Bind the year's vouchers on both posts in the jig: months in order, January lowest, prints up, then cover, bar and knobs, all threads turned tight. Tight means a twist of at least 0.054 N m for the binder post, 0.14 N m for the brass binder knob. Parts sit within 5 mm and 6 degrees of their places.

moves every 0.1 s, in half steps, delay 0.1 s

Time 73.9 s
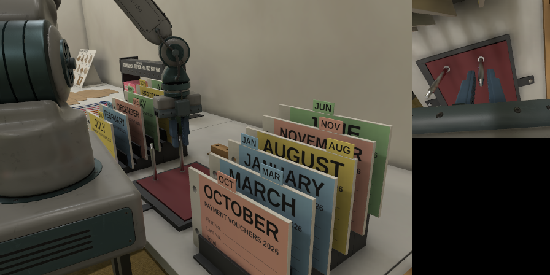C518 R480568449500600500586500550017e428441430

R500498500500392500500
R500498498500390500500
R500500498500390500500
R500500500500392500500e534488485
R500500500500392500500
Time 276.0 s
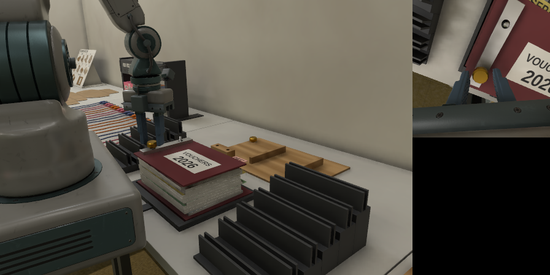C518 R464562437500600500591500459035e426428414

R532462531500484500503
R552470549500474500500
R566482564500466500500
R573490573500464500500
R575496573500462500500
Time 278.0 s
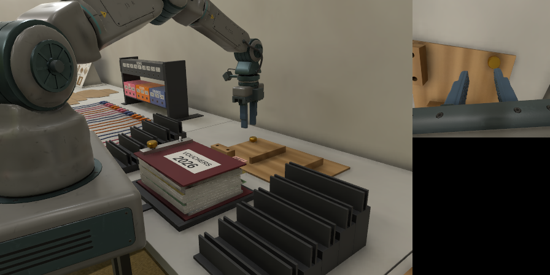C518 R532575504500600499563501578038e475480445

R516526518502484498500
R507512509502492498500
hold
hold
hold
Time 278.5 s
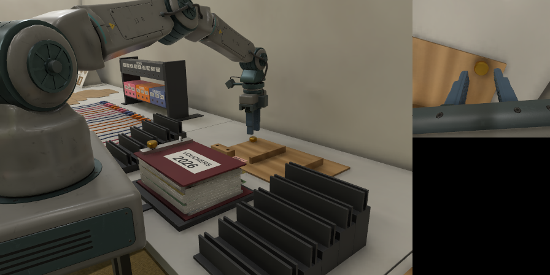C518 R535580508501600500554500584038e481491446

R500502500
R500508500
R500518498
R500524500
R500526500500498500500
R500524500
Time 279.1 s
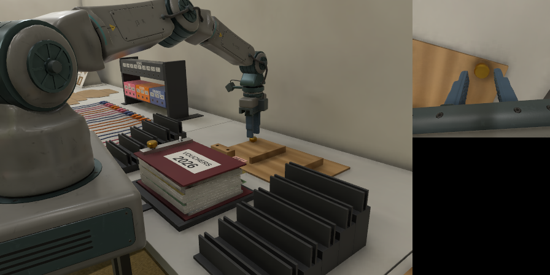C518 R535583507501600500554500584038e481493446

R500520500
R500512500
hold
hold
R500500500500500500462
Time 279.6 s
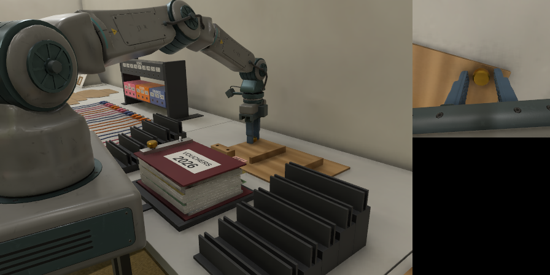C518 R535588508501600500554500584038e481496446

hold
hold
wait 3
R500492498500496500500
R498482498500490500500
R493462493500482500500
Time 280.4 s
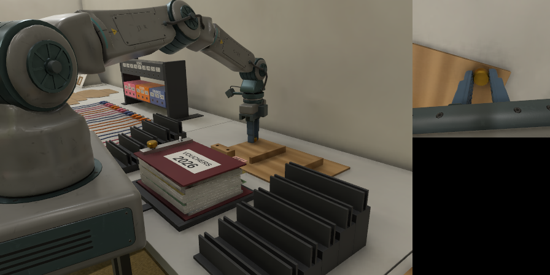C518 R535587508501600500553500585024e481496446

R486446486500474500500
R472436472500470500500e467410493
R458432456500468500500e457392488
R449432447500466500500
R446434440498466502500
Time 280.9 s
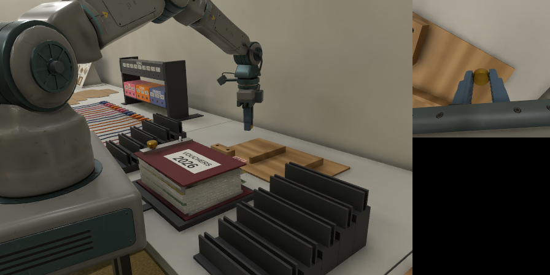C518 R530573501501600500531500595024e475476444

R442446436498468502500
R437456433498468500500
R433470428498468500500
R429480426500466500500
R429486426500466502500
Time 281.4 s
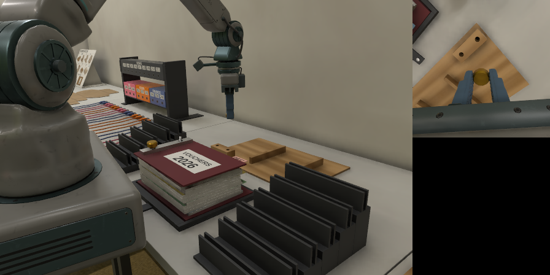C518 R513560484501600500500500600024e464449433

R430488424498468502500
R430488424498468500500
R429488426500466500500
R433492428500468500500
R439498433498468502500
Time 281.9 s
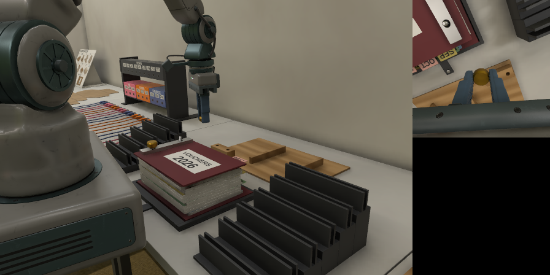C518 R494557463501600500469500595024e456433418

R449508445498468502500
R460514456500472500500
R472514470500480500500
R484508484500480500500
R493504493498448500500
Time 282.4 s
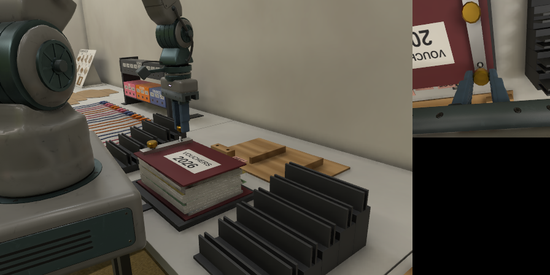C518 R481559449501600500445500584024e453427410

R498502498498410502500
R500500500500392502500
R502500500500390500500
R500500500500390500500e522500487
R500500500500390500500
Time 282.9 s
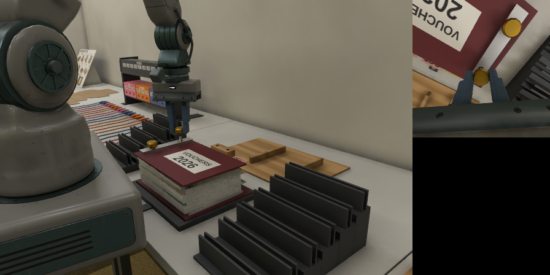C518 R480560449500600500402500520024e460426407

R500498500500390500500
R500498498500390500500
R500500498500388500500
R500500500500388500500
R500500500500390500500
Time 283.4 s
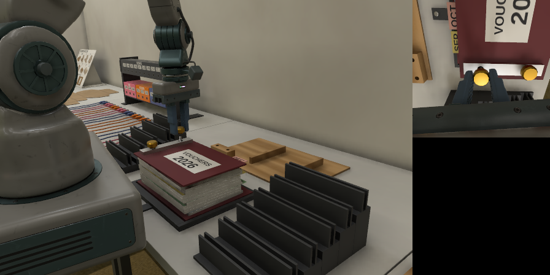C518 R480559448501600500433500426024e467427403

R500500500500390500500
R500500500500390500500
R500500500500390502500
R500500500500390502500
R500500500502390500500e532508484
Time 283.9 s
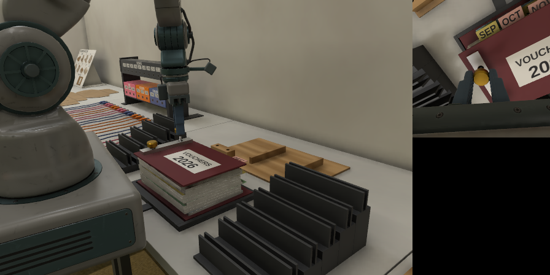C518 R480560449500600499531499405024e477429399

R500500498502388500500
R500500500500396500500
R500500500500436500500
R500498500500478500500
hold
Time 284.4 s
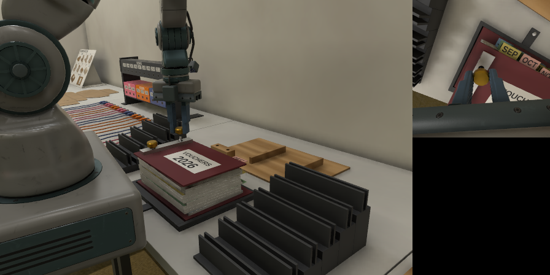C518 R480560449500600500594500465024e485432395

R500500500500500500500
hold
R500502500
R500506500
R502510500
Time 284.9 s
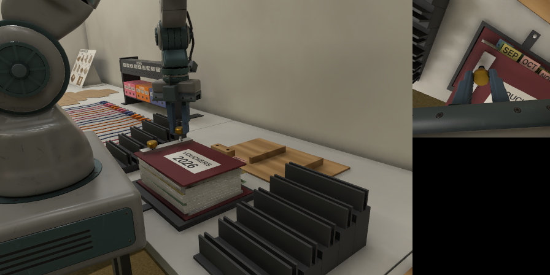C518 R480560449500600500594500467024e486432395

R502512500
R500512500
R500512500
R500510500
R500506500500508500500
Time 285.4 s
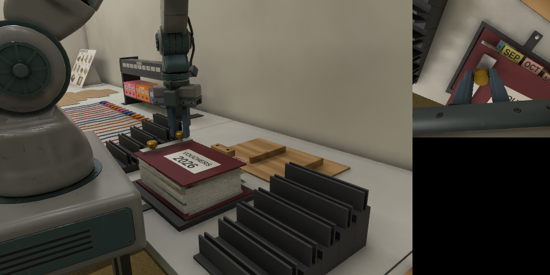C518 R480563449500600500594500467024e487434397

R500504500500546500500
R500504500500588500500
R500504500500608500500
R500504500500612500500
R502504500500612500500
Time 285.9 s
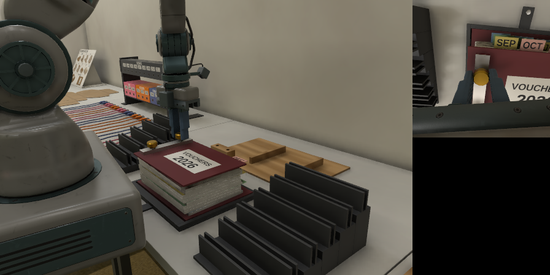C518 R480563449500600500564500423024e482432400

R502504500498612500500
R502504500498614500500
R500504500500614500500e456494524
R500504500500614500500
R502504500498614500500
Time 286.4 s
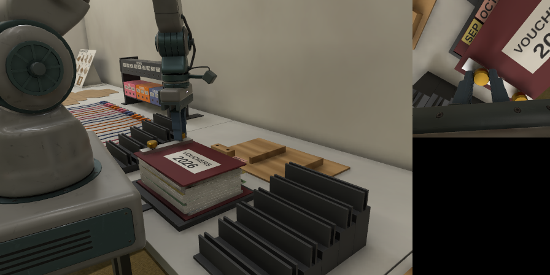C518 R480563449500600500466500406024e471429405

R502504500500612500500
R502504500500612498500
R502504500500614500500
R502504500500614500500
R502504500500612500500
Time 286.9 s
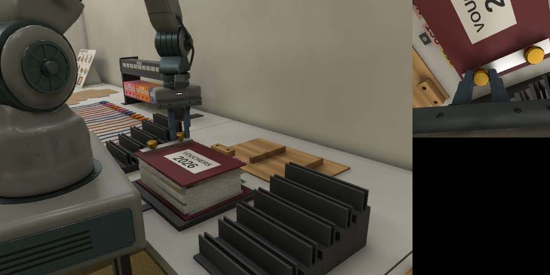C518 R480563449500600500402500483024e462428409

R502504500500612500500
R502504500500614500500
R502504500500614500500
R502504500500612500500
R502504500500612498500
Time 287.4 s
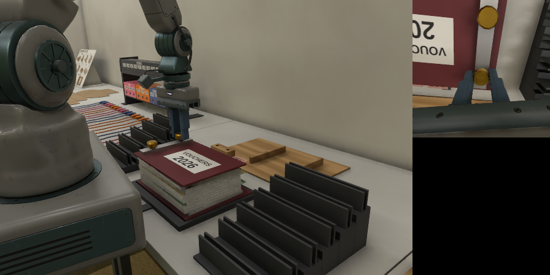C518 R480563449500600500436500576024e454429413

R502504500500614498500
R502504500500614500500
R502504500500614500500
R502504500500614498500e456514524
R502504500500612498500
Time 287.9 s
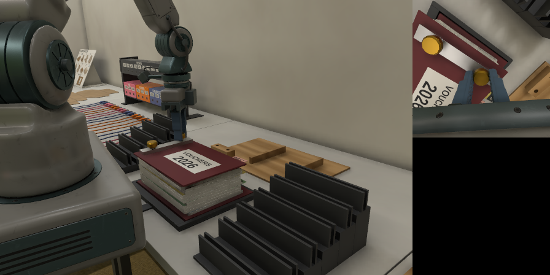C518 R481563449500600500534500594024e445431418

R502504500500612500500
R502504500500614500500
R502504500500614498500
R502504500500612498500
R502502500500612500500
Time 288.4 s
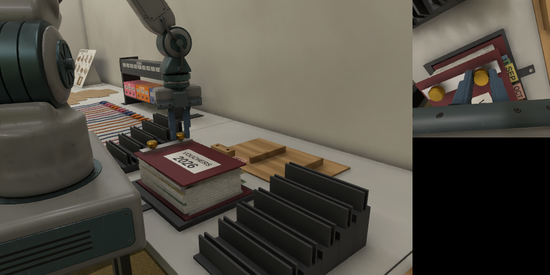C518 R480563449500600500598500518024e434434423

R502502500500614500500e452530528
R502502500500606498500
R502502500500566498500
R502502500500526500500
hold
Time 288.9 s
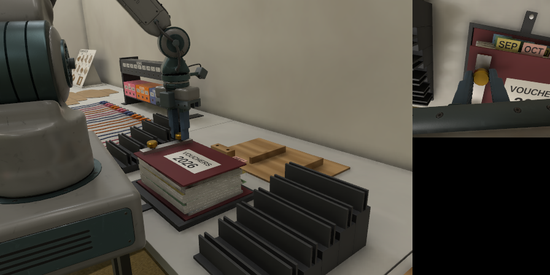C518 R480563449500600500575500434024e424440429

hold
R502502500500500498510
R502502500500500498509
hold
hold
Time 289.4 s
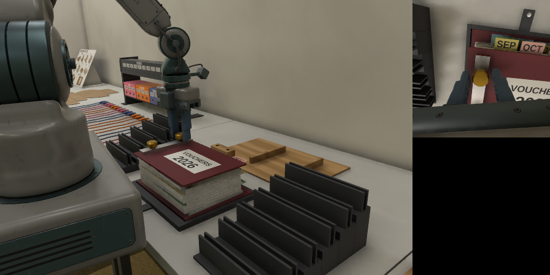C518 R481564449501600500573499432033e424441429

R498500500500492500500
R500500500500452502500
R500498498500412502500
R502498498500394500500
R500498500500390500500
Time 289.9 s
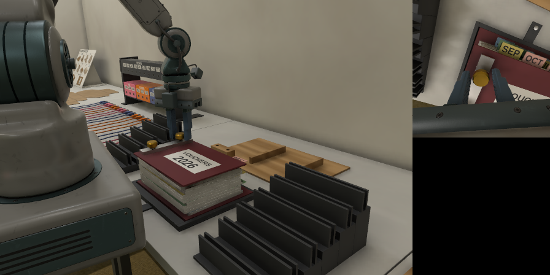C518 R481564449500600500592500461033e428438427

R498498500500388500500
R500498500500388500500
R500496500500388500500
R500498500500390502500
R500498500500390502500
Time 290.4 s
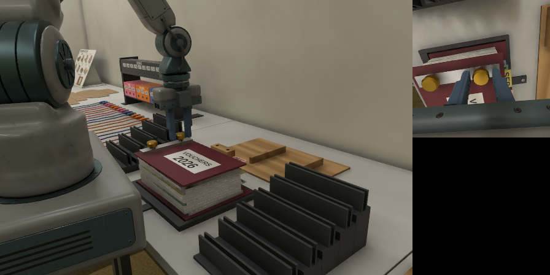C518 R481563449501600500580500560033e438432421

R500498500500390500500
R500498500500390500500
R500500500500390500500
R500500500500388500500
R500500498500388500500e528496488
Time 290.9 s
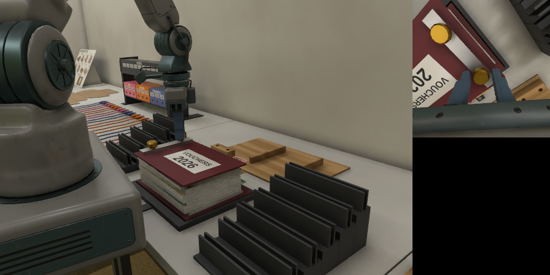C518 R481563449501600500489500599033e448429415

R500500498500390502500
R500500500498390502500
R502500500500390500500
R500500500500390500500
R498500500500390500500
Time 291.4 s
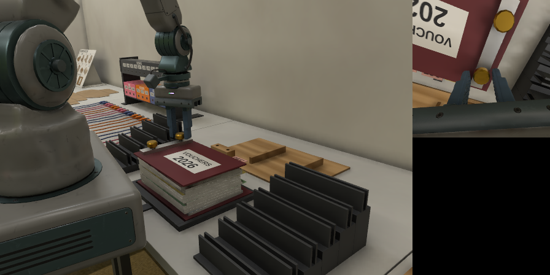C518 R481563449500600500408500540033e457428412

R500500500500388500500
R500500500500388500500
R500500500500390500500
R500500500500390500500
R500500498500390502500
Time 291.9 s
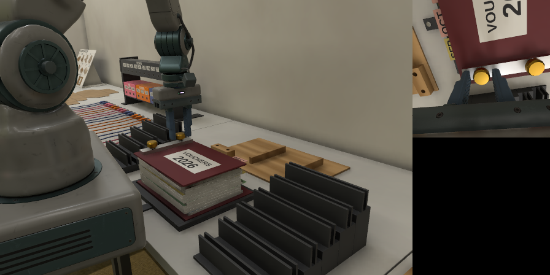C518 R480563449501600500420500441033e466428407

R500500498500390502500
R500500500500390500500e526504485
R500500500500390500500
R498500500500390500500
R500500498500390500500
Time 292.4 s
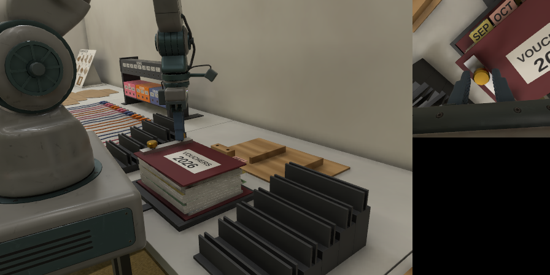C518 R480563449500600499511499401033e475430403

R500500500500390500500
R500500500500388500500
R502500500500396502500
R500500498500436502500
R500500500502478500500
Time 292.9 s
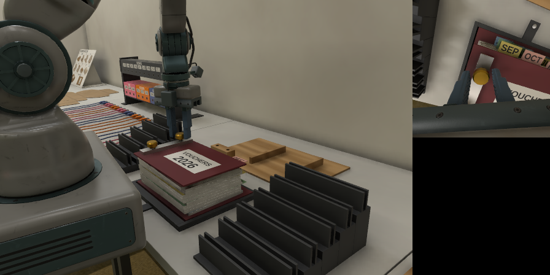C518 R480563449500600499591499458033e485433398

hold
R500500500500500500467
R500500500
hold
hold
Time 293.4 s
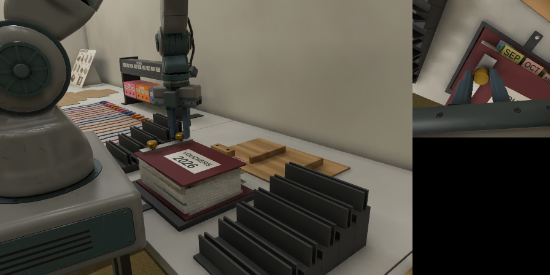C518 R480563449500600500594500467025e486433397

R500500500500508500500
R500500500500548500500
R500500500500588500500
R500500500500608500500
R500500500500612500500e457486520
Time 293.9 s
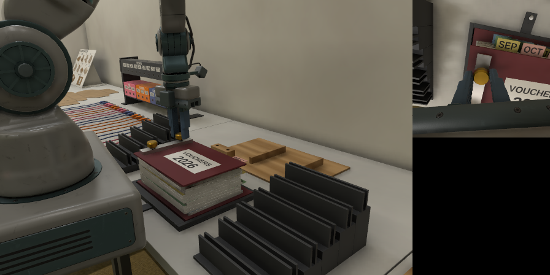C518 R480563449500600500571500430025e483432399

R500500500500610500500
R500500500500610500500
R500500500500612500500
R500500500500612500500
R500500500500610500500
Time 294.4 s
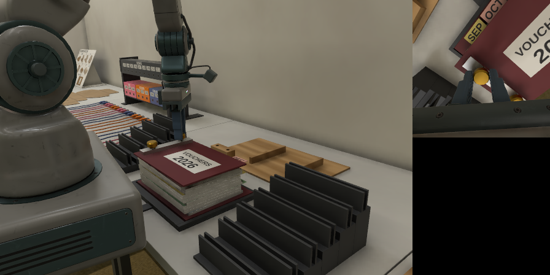C518 R480563449500600500474500403025e472429404

R500500500500610500500
R500500500500610500500
R500500500500610500500
R500500500500612500500
R500500500500612500500
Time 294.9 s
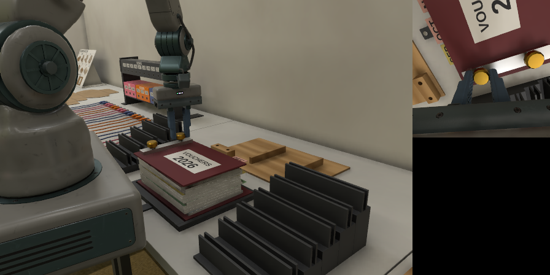C518 R480563449500600500404500473025e464428408

R500500500500610500500e461500521
R500500500500610500500
R500500500498610498500
R500500500500610500500
R502500498500610500500
